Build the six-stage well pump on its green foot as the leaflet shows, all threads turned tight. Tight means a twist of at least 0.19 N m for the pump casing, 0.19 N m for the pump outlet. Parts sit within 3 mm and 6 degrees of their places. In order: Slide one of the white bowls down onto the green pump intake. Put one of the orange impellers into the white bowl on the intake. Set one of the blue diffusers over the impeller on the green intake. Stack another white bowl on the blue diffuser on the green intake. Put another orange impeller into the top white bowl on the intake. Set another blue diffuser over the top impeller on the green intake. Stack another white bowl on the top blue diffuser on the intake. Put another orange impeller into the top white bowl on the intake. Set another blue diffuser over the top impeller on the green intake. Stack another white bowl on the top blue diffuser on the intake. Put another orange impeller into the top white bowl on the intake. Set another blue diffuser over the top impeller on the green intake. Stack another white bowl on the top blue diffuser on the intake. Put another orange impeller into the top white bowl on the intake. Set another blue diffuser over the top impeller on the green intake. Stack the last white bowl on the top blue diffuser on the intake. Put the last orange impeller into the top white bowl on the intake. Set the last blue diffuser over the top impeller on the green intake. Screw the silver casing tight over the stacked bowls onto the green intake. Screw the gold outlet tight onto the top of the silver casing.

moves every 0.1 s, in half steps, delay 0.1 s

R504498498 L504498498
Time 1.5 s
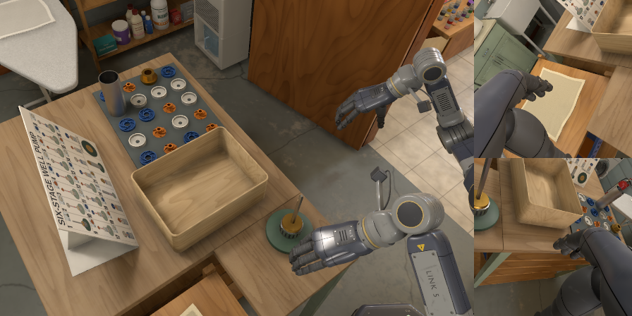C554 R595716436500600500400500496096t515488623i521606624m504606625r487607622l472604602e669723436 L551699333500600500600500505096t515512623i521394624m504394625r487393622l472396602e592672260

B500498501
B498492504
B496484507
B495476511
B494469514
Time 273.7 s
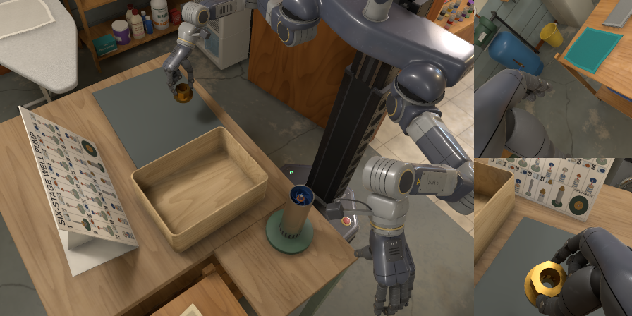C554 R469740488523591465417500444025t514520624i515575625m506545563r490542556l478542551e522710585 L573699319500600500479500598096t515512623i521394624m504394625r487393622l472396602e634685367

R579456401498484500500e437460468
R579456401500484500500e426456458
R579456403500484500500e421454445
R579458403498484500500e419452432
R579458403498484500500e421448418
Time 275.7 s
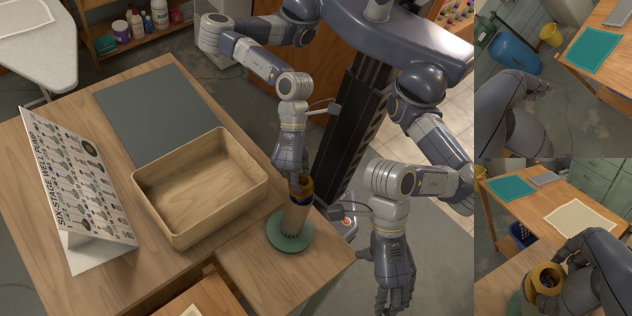C554 R550714386537591481453501412025t514520624i515575625m506545563r490543556l478542551e494677481 L574699319500600501479499598096t515512623i521394624m504394625r487393622l472396602e634685367

hold
R502498502
R499496504t504518496
hold
hold
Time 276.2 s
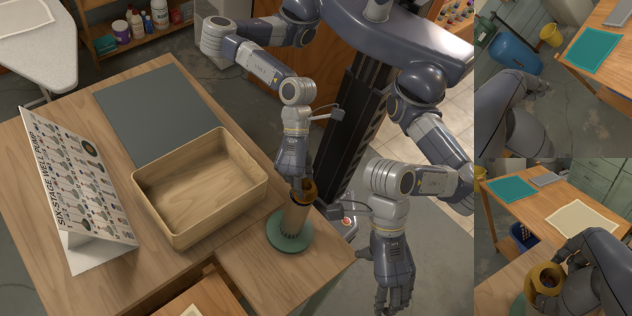C554 R551715385537591480453500412025t516520624i515575625m506545563r490543556l478542551e494677480 L574699319500600501479499598096t515512623i521394624m504394625r487393622l472396602e634685367

hold
R499496506
R499496508t501518496
hold
R499494506
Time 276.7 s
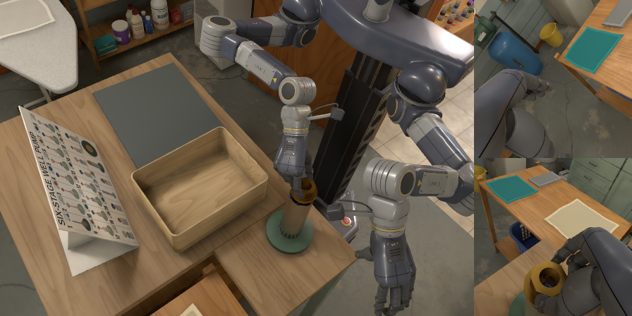C554 R550715385537591480453500412025t515520624i515575625m506545563r490543556l478542551e494678480 L574699319500600501479499598096t515512623i521394624m504394625r487393622l472396602e634685367

hold
hold
R500496502
R498496502
R498496502
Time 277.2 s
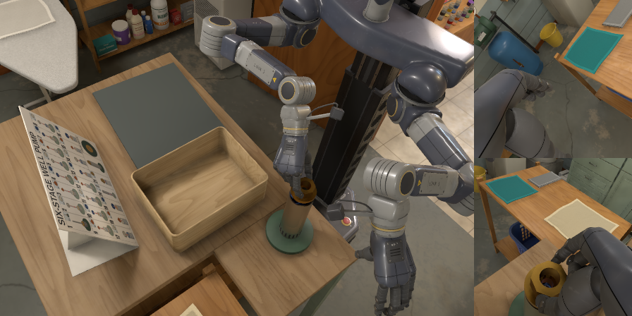C554 R550715385537591480453500412025t515520624i515575625m506545563r490543556l478542551e494678480 L574699319500600501479499598096t515512623i521394624m504394625r487393622l472396602e634685367

hold
R500494502
hold
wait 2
R499498504
R499502506
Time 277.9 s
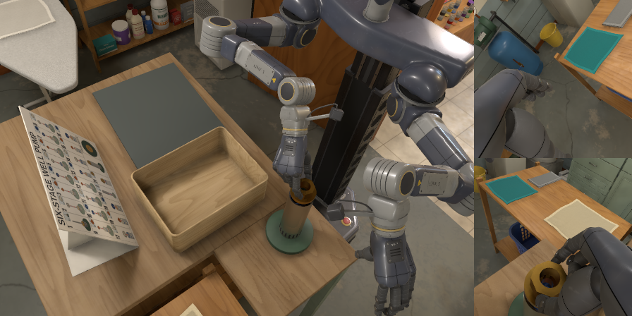C554 R550715384537591480453500412025t515520624i515575625m506545563r490543556l478542551e494678480 L574699319500600501479499598096t515512623i521394624m504394625r487393622l472396602e634685367

R501504506
R501506504
R502506502
R499506504
R499504504
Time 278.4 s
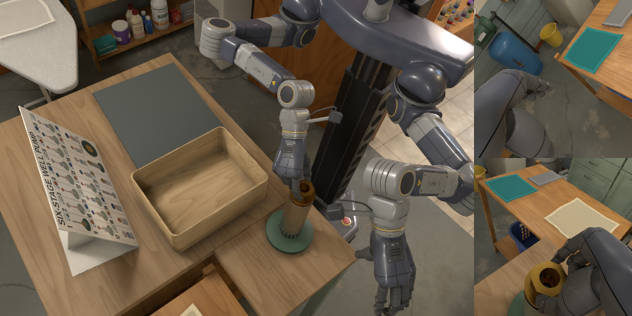C554 R550718385537591480453500412026t515520624i515575625m506545563r490543556l478542551e494679480 L574699319500600501479499598096t515512623i521394624m504394625r487393622l472396602e634685367

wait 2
Rt502515497i501485497
R501498504t501506499i501494499
R505494515t500499500i500501500
R509490526t500498500i500502500
R502490535t500496500i500501500
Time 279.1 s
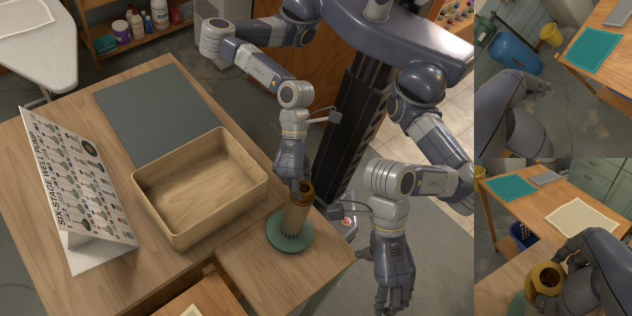C554 R550717385537591480453500412027t515520624i515578626m506545563r490543556l478542551e493679480 L574699319500600501479499598096t515512623i521394624m504394625r487393622l472396602e634685367

R493494539t500495500i500498500e484494530
R490496541t500492500i500497500m500499504r500498504l501498502e484496530
R499496540i501494500m500499506r500499504l501498503e487498524
R510498536i502493500m500500506r500498507l500498506e490498519
R519500532i502491500m500500506e494498513
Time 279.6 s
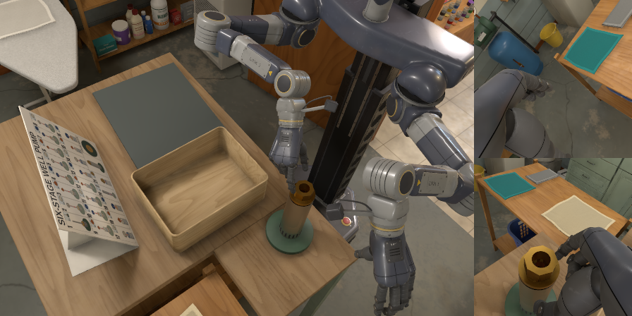C554 R548716394537591480452500412041t515511624i513590625m506544567r490542559l479540554e490677488 L573699319500600500480500598096t515512623i521394624m504394625r487393622l472396602e634685367

R528500525i502490500m500500506r500500503l500499503e499496504
R537500519i503490500r500500502l501500502e505494493
R543500510i504490500r500500502l501500502
R543500498i504494500
R535500486t500501500i503500501r500500502
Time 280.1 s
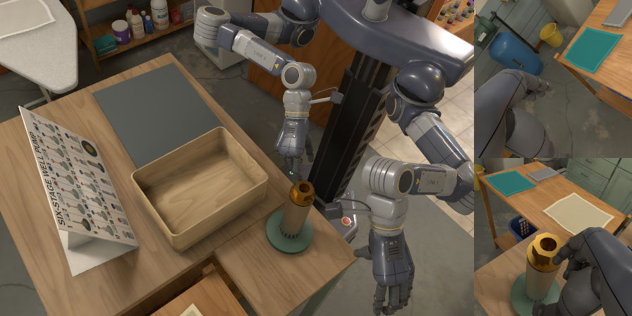C554 R555716399537591479452500412036t515510624i515577624m506544574r490541565l479539559e492675486 L573699320500600500479500598096t515512623i521394624m504394625r487393622l472396602e634685367

R524502480i502503501
R515502476i501506501
R505502474i500508501
R495500473i499510501
R483502472i499511500e503504492
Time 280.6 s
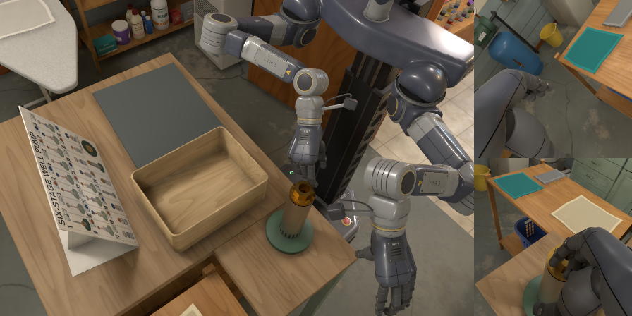C554 R560716392538591480454500411034t515511624i518576625m506544574r490541566l479539559e495676479 L574699319500600501479499598096t515512623i521394624m504394625r487393622l472396602e634685367

R471502478i499512500e498504502
R464502487i499512499e492504509
R460502499i496509499e487508514
R461500511e484508519
R470498521i497498500e483506523
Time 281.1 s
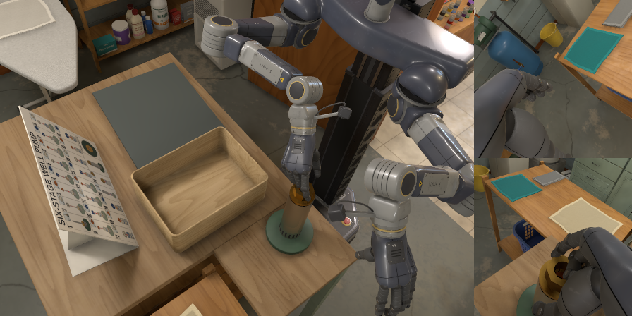C554 R553717388538591480453500411043t515511624i517592625m506544574r490541566l479539559e493678481 L573699319500600501480499598096t515512623i521394624m504394625r487393622l472396602e634685367

R477498526i497495500e485502526
R486500530i498493500e485502526
R496500534i498491500e487500524
R506500536i500490501e490500519
R516500533i501489501e496496511
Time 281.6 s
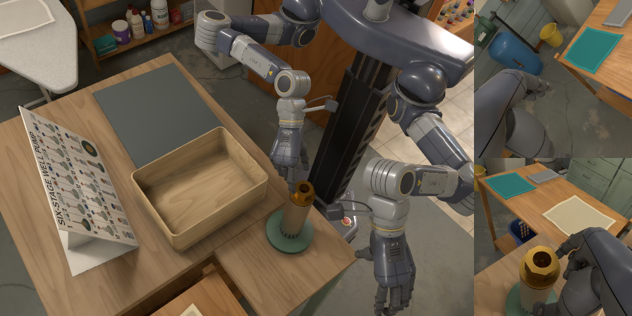C554 R548717394537591480453500412042t515510624i512591624m506544574r490541566l479539559e490678488 L573699319500600501479499598096t515512623i521394624m504394625r487393622l472396602e634685367

R526500527i502489501e499494504
R533500518i503489501e503496494
R541500508i503489501e510498481
R541500497i503494500e513498476
R533500486i503499500e513500474
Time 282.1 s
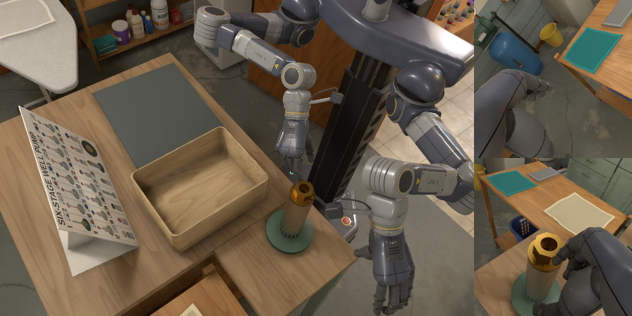C554 R555717399537591480452500412035t515511624i514577626m506544574r490541566l479539559e491675486 L573699320500600500479500598096t515512623i521394624m504394625r487393622l472396602e634685367

R524500480i502503500e515500472
R515500476i501507500e513502476
R505500474i500508500
R493500472498500500500i499510500
R483500472i498512500
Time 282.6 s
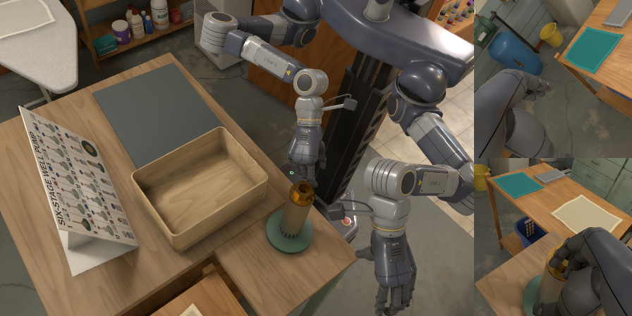C554 R560717393538591480454500411034t515511624i517575625m506544574r490541566l479539559e495676479 L574699319500600501479500598096t515512623i521394624m504394625r487393622l472396602e634685367

R471502478i498514500
R462502487i497514500
R456502498i497511500
R456500506
R465498502i497499500e491500515
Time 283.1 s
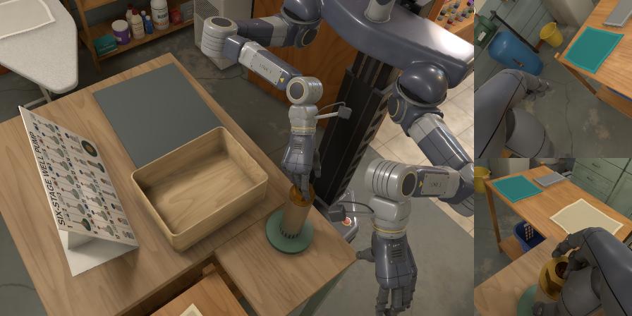C554 R553717387538590480454499411043t515511624i516592625m506544574r490541566l479539559e493679482 L574699319500600501479499598096t515512623i521394624m504394625r487393622l472396602e634685367

R473498493i497496500
R487498492i499494500
Ri501493500
Ri502495500
hold
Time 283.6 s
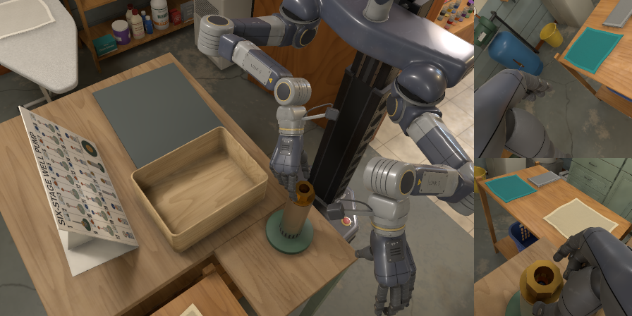C554 R549717386538590480453499412039t515510624i514585625m506544574r490541566l479539559e493679482 L574699319500600501479499598096t515512623i521394624m504394625r487393622l472396602e634685367

R497498508500498500500
R497498518500486500500
R499500528500476500500
R494500533500470500500
R490500535500468500500
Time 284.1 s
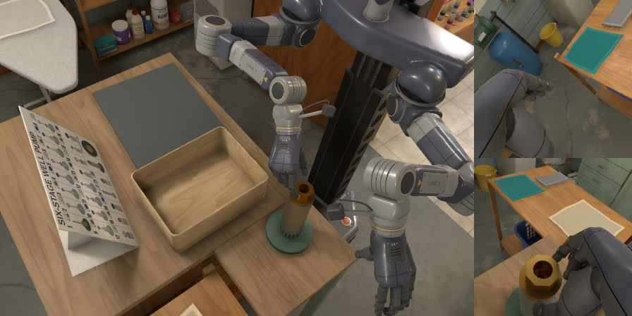C554 R548717390540591484464499407041t515510624i515588625m506544574r490541566l479539559e489683487 L574699319500600501479499598096t515512623i521394624m504394625r487393622l472396602e634685367

R492498535500468500500i500493500e483528525
R498498534500468500500i501491501e489524518
R505500529500468500500i502490501
R514500525500466498500i503489501
R521500518500466498500i504491500
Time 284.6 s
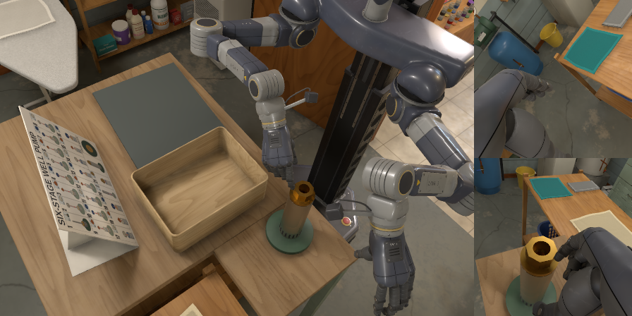C554 R545717397542591496492499400039t515510624i512585625m506544574r490541566l479539559e486690492 L573699319500600501480500598096t515512623i521394624m504394625r487393622l472396602e634685367

R524500511500466500500i504495500
R522500500500466500500i502500500
R521500494500468500500i501503500
R523500498502468500500i500506500e516510466
R524500500502468500500i500507500e516506466
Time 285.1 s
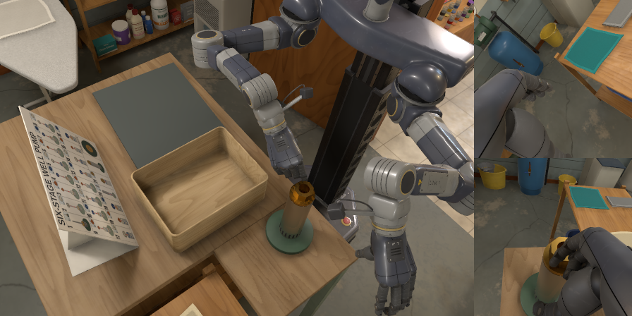C554 R551717399541591509523499403035t515511624i517577625m506544574r490541566l479539559e489695485 L574699319500600501479499598096t515512623i521394624m504394625r487393622l472396602e634685367

R520500491500470500500i499505500e522508459
R512500478500470500500e529510451
R503496470500470500500e534504445
R498498467500470500500i499501500e539498444
R494498466498468500500e545492445 Le494500499
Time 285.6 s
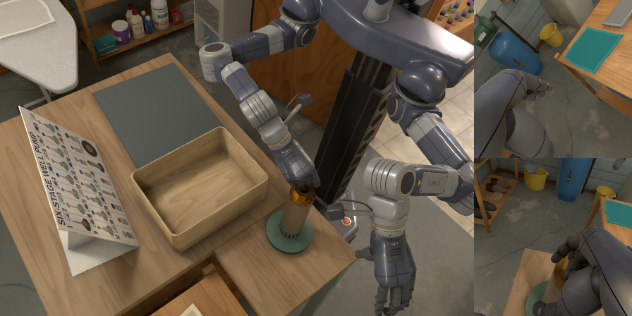C554 R554717394537590521548500412038t515511624i516583625m506544574r490541566l479539559e495697475 L574699319500600501479499598096t515512623i521394624m504394625r487393622l472396602e634685367

R490500466498468502500
R484504467500470502500
R483508468500472500500
R491506484498482500500
hold
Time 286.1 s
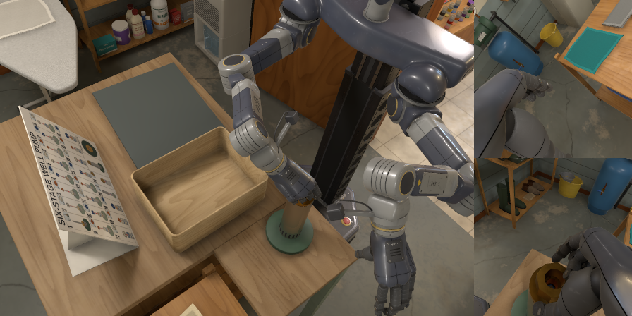C554 R550719384530590531572500431038t515510624i515584625m506544574r490541566l479539559e511693458 L574699319500600501479499598096t515512623i521394624m504394625r487393622l472396602e634685367

R497498506
hold
R497498504
R492494511
R482490519
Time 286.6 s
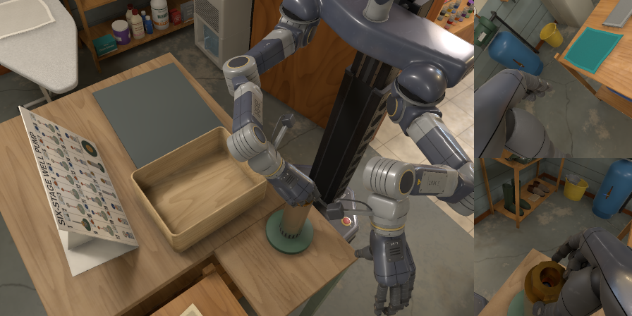C554 R549718384529591531573500432038t515510624i515584625m506544574r490541566l479539559e511693459 L573699319500600500479500598096t515512623i521394624m504394625r487393622l472396602e634685367

R473492513
R469496502500498500500i500496500
R467498502i500492501
R468498506i500489501
R469500515i501487501
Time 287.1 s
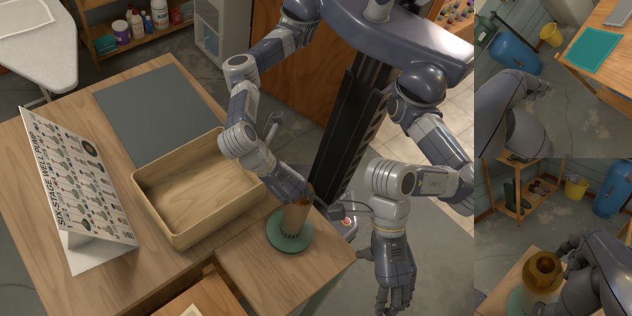C554 R543717385529591531574500432043t515510624i514592625m506544574r490541566l479539559e511692459 L574699319500600501479499598096t515512623i521394624m504394625r487393622l472396602e634685367

R472500521i502485500
R480500529502498500500i503484500
R492500535i504486500
R499500536500496500500i504491500
R503500529
